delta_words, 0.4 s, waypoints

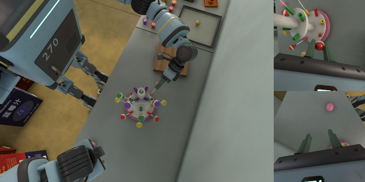R -155 601 -58, -1 100 0, -55 0 83, 50. L 104 691 261, -48 79 -38, 41 59 70, 25. Base. Camera 1609, -1 95 32, 100 1 0

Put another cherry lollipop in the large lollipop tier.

R right 0 tipaway 0 L left 9 down 11 ccw 3 close 5 B500500500
